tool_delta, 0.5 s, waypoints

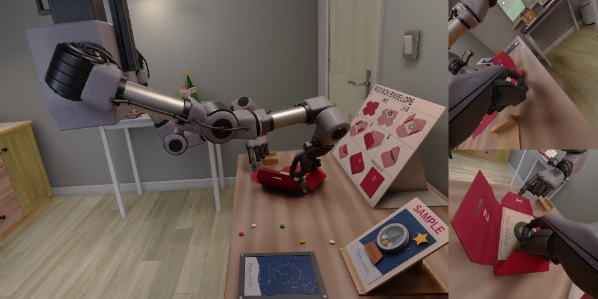R 219 440 879, 0 100 -8, -41 7 91, 0, tips 33 78 95, 26 109 122, 5 40 64, -11 38 59, -27 36 55. L 79 449 1071, 9 98 -19, 3 19 98, 0, tips 33 -78 94, 26 -109 122, 5 -40 64, -11 -37 59, -27 -36 55. Base. Camera 456, -3 33 94, 99 10 0

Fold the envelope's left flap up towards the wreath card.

R506501514506501500501t500500500i499494502m500499500r500500500l500500500 L486490490507496507500t500500500i500496498m500500501r500501501l500500500 B500500500
